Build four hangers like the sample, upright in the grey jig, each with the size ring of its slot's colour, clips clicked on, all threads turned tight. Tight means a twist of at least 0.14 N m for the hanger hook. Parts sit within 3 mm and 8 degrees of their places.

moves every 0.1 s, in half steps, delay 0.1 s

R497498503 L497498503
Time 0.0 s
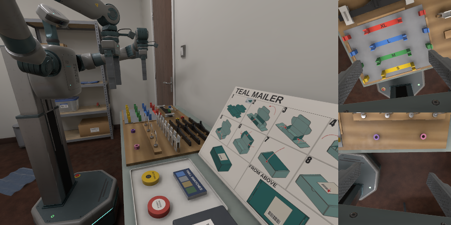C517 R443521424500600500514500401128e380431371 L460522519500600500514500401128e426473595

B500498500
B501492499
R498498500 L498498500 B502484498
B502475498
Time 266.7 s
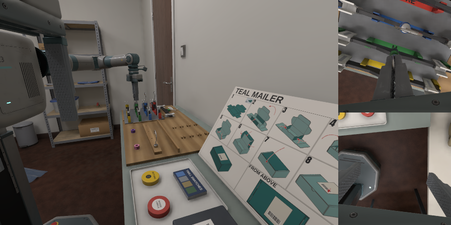C517 R459521297500600500506500400128e393431249 L442558521500600500562500422003e364494555

L498498498500630500500
L498498498500606500500
L498498498500578500540
L498498498500544500540
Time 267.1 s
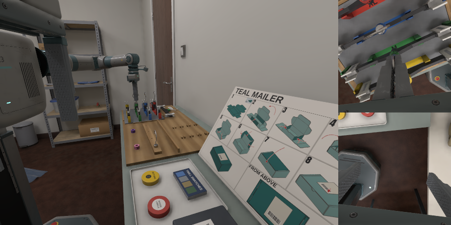C517 R459521297500600500506500400128e393431249 L442558520500600500494500400003e364495555

L498498498500520500535
hold
L500498498500494500500
L500498500500458500500
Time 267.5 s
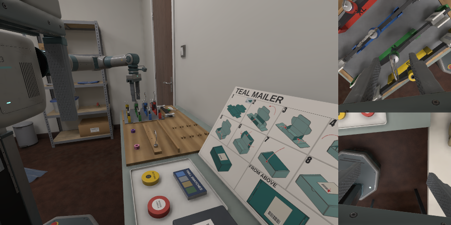C517 R459521297500600500506500400128e393431249 L442558520500600500474500403056e364495555

Re505500503 L498498500500416500500e504494499
L498498500500382500500
L498498498500370500500
L498498498500366500500
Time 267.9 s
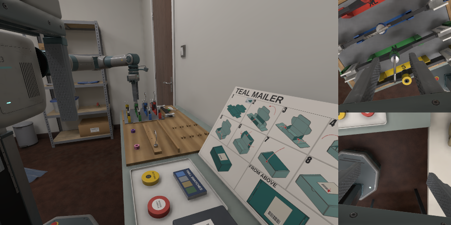C517 R459521297500600500506500400128e393431249 L442558521500600500511500401056e364494555

L498498498500366500500
L498498500500366500500
L498498500500366500500
L498498498500366500500
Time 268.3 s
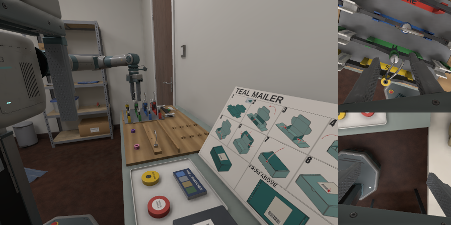C517 R459521297500600500506500400128e393431249 L442558521500600500578500437056e364494555

L498498498500364500500
L498498498500364498500
L498498498500364498500
L498498498500366498500
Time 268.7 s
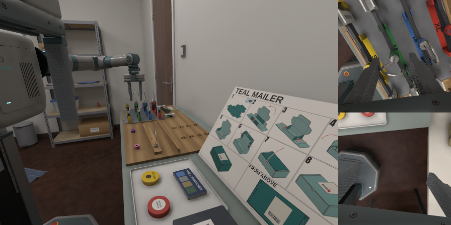C517 R459521297500600500506500400128e393431249 L442558521500600500600500510056e364494555

Re505500503 L498498498500366500500e502494500
L498498498498366500500
L498498498500366500500
L498498498500366500500
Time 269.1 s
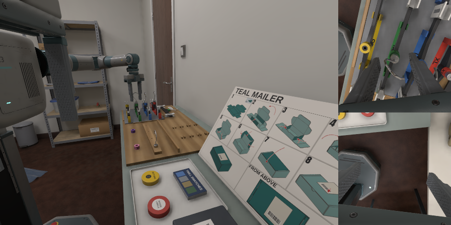C517 R459521297500600500506500400128e393431249 L442558521500600500564500577056e364494555

L498498498500366500500
L498498498500366498500
L498498498500364500500
L498498498500364500500
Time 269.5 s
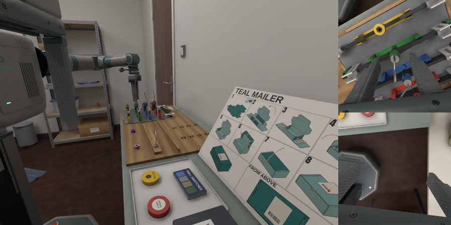C517 R459521297500600500506500400128e393431249 L442558520500600500492500600056e364494555

L500498498500364500500
L500498498500366500500
L500498498500366500500
L498498500500366500500
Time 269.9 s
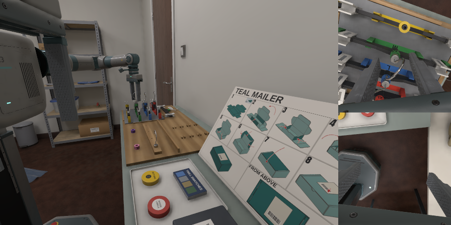C517 R459521297500600500506500400128e393431249 L442558520500600500424500565056e364494555

L498498500500366500500
Re504500501 L498498500500366500500e502494500
L498498498500370500500
L500496498500392500500
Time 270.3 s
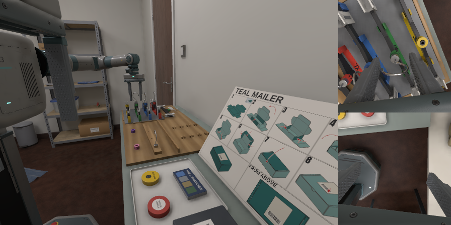C517 R459521297500600500506500400128e393431249 L442558520500600500400500494056e364495555

L498498498500422500500
L498498498500456500500
hold
hold
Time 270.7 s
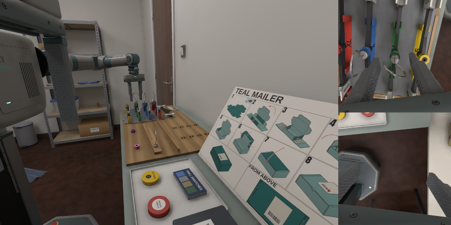C517 R459521297500600500506500400128e393431248 L442558520500600500417500445056e364494555

L498498498500500500460
L498498500500500500460
L498498500500500500460
L498498500500500500474
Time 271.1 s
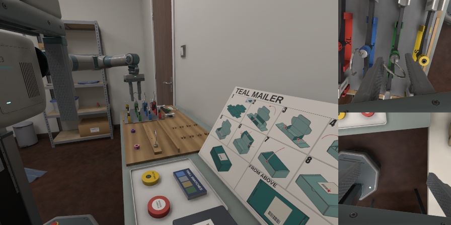C517 R459521297500600500506500400128e393431248 L442558520500600500418500443027e364494555

L498498498
hold
hold
hold
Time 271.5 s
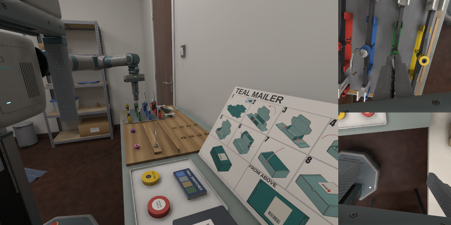C517 R459521297500600500506500400128e393431248 L442558521500600500418500443003e364494555

L498498498500542500500
L498498498500586500500
L498498498500622500500
L498498498500632500500
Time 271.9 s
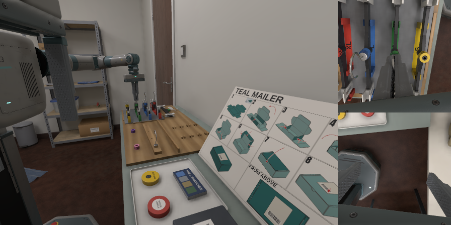C517 R459521297500600500506500400128e393431248 L442558520500600500409500459003e364494555

L498498498500634500500
L498498498500634500500
L498498498500634498500
L498498498500634498500
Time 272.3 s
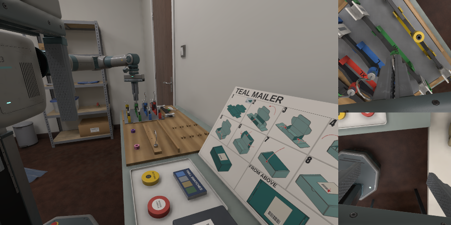C517 R459521297500600500506500400128e393431248 L442558520500600500406500534003e364494555

L498498498500636498500
L498498498500636500500
Re505500503 L498498500500636500500e504494499
L500498500500634500500
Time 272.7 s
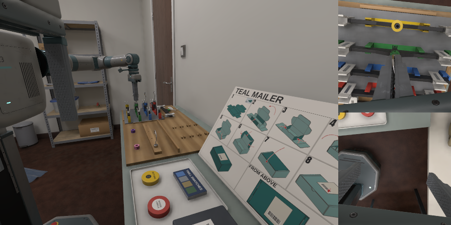C517 R459521297500600500506500400128e393431248 L442558520500600500457500590003e364495555

L498498500500634500500
L498498498500634500500
L498498498500636498500
L498498498500636498500
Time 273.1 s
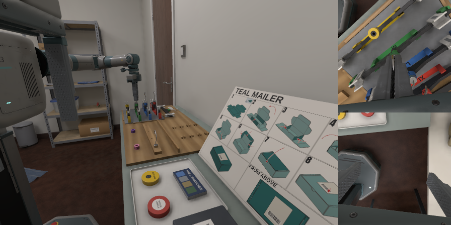C517 R459521297500600500506500400128e393431249 L442558521500600500532500595003e364494555

L500498498500634500500
L500498500500634500500
L500498500500634500500
L498498500500636500500
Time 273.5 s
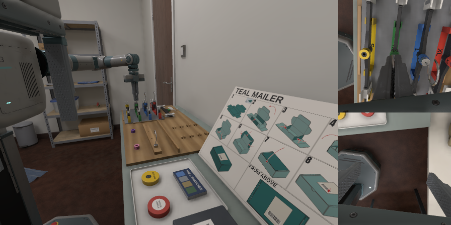C517 R459521297500600500506500400128e393431249 L442558521500600500589500545003e364494555

L498498498500636500500
L498498498500634500500
L500498498500634500500
Re505500503 L500498498500634500500e502494500
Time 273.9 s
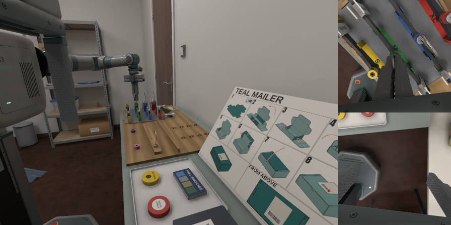C517 R459521297500600500506500400128e393431249 L442558521500600500595500469003e364495555

L500498498500636500500
L498498498500636500500
L498498498500636500500
L498498498500630500500
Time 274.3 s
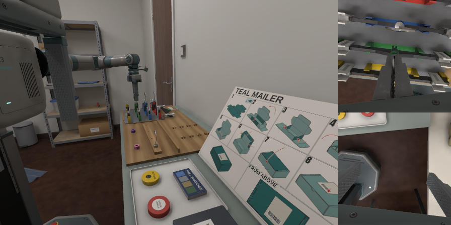C517 R459521297500600500506500400128e393431249 L442559521500600500546500411003e364494555

L498498498500606500500
L498498498500578500540
L498498498500544500540
L498498498500520500540
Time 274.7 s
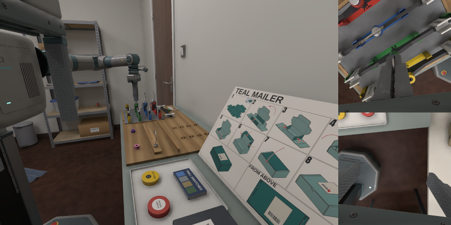C517 R459521297500600500506500400128e393431249 L442559520500600500483500401012e364494555

L498498498500506498514
hold
hold
L498498500500492500500
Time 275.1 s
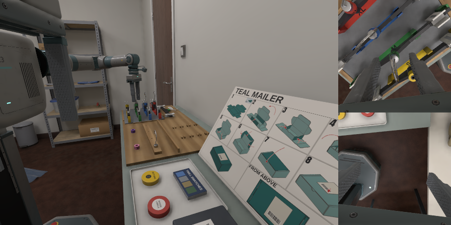C517 R459521297500600500506500400128e393431249 L442559520500600500474500403056e364494555

L498498500500456500500
L500498500500416500500
L500498498500384500500
L498498498500370500500
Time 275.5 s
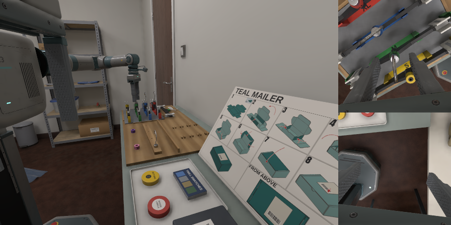C517 R459521297500600500506500400128e393431249 L442559521500600500494500400056e364494555

L498498498500366500500
L498498500500366500500
L498498500500366500500
Re504500501 L498498498498366500500e504494499
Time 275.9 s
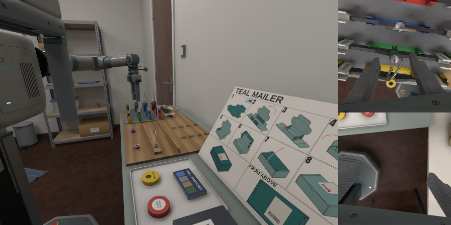C517 R459521297500600500506500400128e393431249 L442559521500600500564500423056e364495555

L498498498498364500500
L498498498500364500500
L498498498500364500500
L498498498500366500500
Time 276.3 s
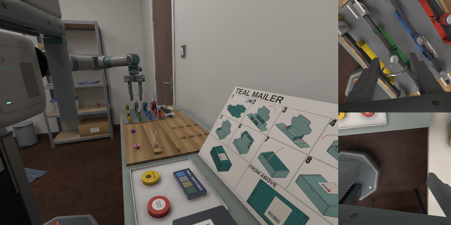C517 R459521297500600500506500400128e393431248 L442559521500600500600500490056e364494555

L498498498500366498500
L498498498500366500500
L498498498500366500500
L498498498500366500500
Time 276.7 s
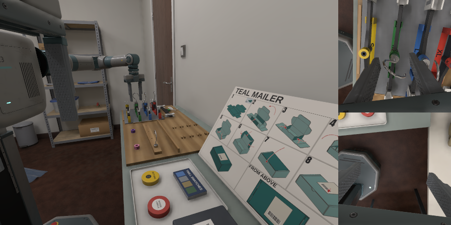C517 R459521297500600500506500400128e393431248 L442559521500600500578500563056e364494555

L498498498500366500500
L498498498500366498500
L498498498500364498500
Re505500503 L498498498500364500500e502494500
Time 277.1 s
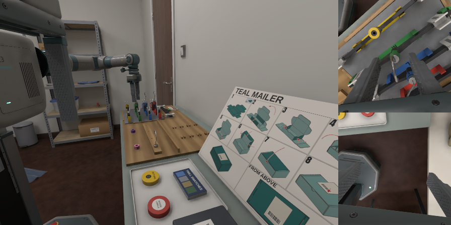C517 R459521297500600500506500400128e393431248 L442559520500600500512500599056e364495555

L498498498500364500500
L500498498500366500500
L498498500500366500500
L498498500500366500500
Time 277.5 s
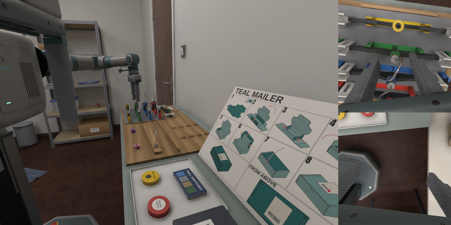C517 R459521297500600500506500400128e393431248 L442559520500600500438500579056e364494555

L498498500500366500500
L498498498500366500500
L500498498500366500500
L500498498500370500500
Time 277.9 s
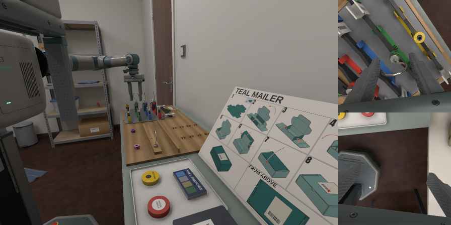C517 R459521297500600500506500400128e393431248 L442559521500600500401500513056e364494555

L500498498500392500500
L498498498500422500500
L498498498500456500500
hold
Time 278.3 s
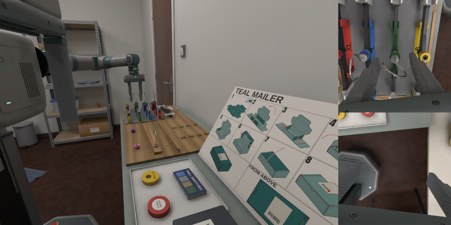C517 R459521297500600500506500400128e393431248 L442559520500600500413500450056e364495555

hold
L498498500500498500460
L498498500500500500460
L498498498500500500460
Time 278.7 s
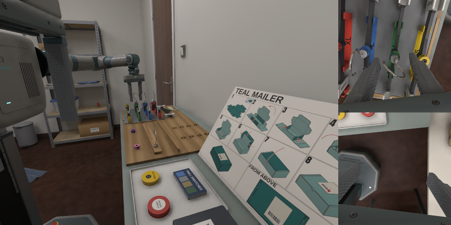C517 R459521297500600500506500400128e393431248 L442559520500600500418500442048e364495555

L498498498500500500482
hold
hold
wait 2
L498498498500546500500
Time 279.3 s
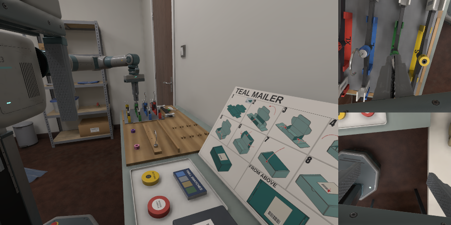C517 R459521297500600500506500400128e393431248 L442559520500600500418500442003e364495555

L498498498500592500500
L498498498500630500500
L498498498500640500500e502496502
L498498498500642500500
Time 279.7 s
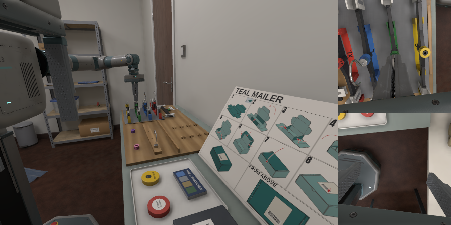C517 R459521297500600500506500400128e393431248 L442559520500600500402500479003e364495555

L498498498500642500500
L498498498500644500500
L498498498500644500500
L498498498500644500500
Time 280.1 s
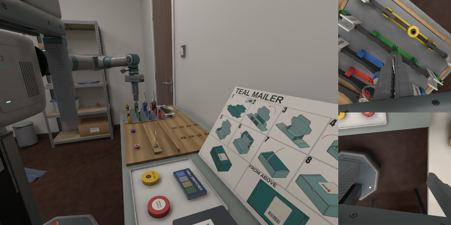C517 R459521297500600500506500400128e393430248 L442559520500600500418500557003e364494555

L498498500500644500500
L498498500500644500500
L498498500500642500500
L498498498500642500500
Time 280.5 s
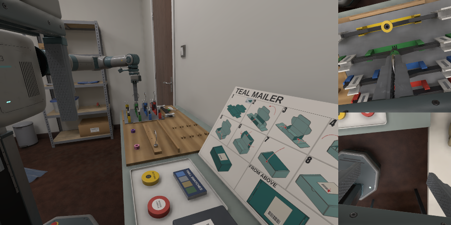C517 R459521297500600500506500400128e393430248 L442559521500600500487500599003e364495555

Re502500502 L498498498500642500500e502494500
L498498498500644500500
L498498498500638500500
L498498500500614500500
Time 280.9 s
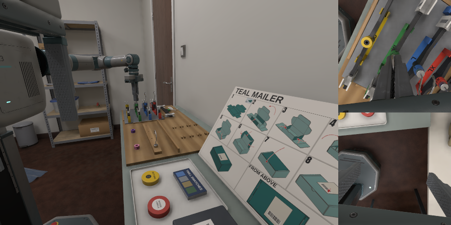C517 R459521297500600500506500400128e393430248 L442559521500600500563500577003e364494555

L498498500500582500500
L498498500500546500500
hold
hold
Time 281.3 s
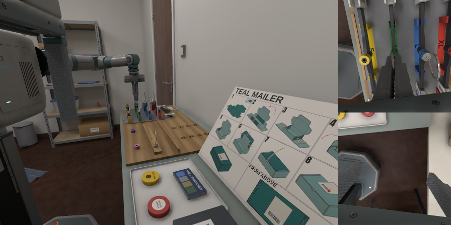C517 R459521297500600500506500400128e393430248 L442559521500600500594500534003e364494555

hold
hold
L498498498500502500519
hold
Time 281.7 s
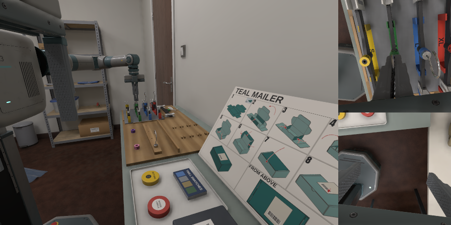C517 R459521297500600500506500400128e393430248 L442559521500600500595500531004e364494555

hold
hold
L502498489
L508498472
L518498445
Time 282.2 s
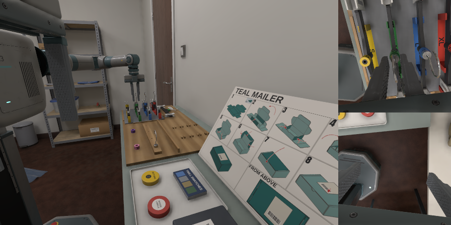C517 R459521297500600500506500400128e393430248 L442559520500600500595500531022e364494555

Re502500502 L528500418e572498490
L535500393e591498485
L540498380e608498477
L542498371e618500469
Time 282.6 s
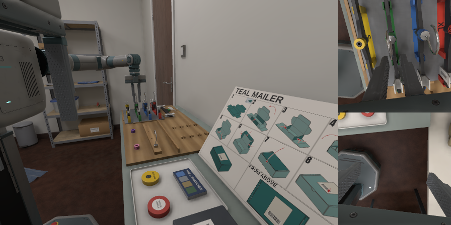C517 R459521297500600500506500400128e393430249 L446559509500600500595500531022e374494554

L542500369e624500461
L543500367e627500453
L543500367e627500444
L543498367e627502436
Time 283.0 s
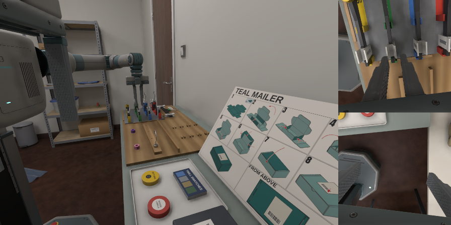C517 R459521297500600500506500400128e393430249 L453559487500600500595500531022e394494548

L543500367e625502428
L543500367e621500419
L544500369
L544500369
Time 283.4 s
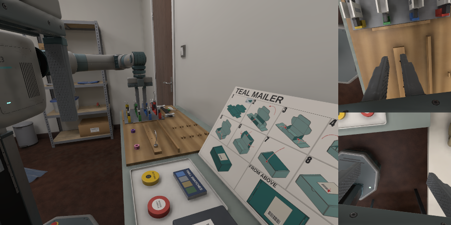C517 R459521297500600500506500400128e393431249 L461560465500600500595500531022e415494536

L544500369
L544500369
L544500369e594500390
L544500369e585498386
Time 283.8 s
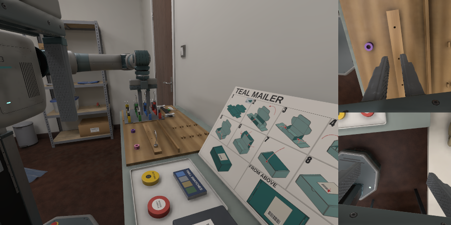C517 R459521297500600500506500400128e393430248 L469560443499600500595500531022e433494520

L544500369e578496382
L542500371
L541500376500502498500
L537500385
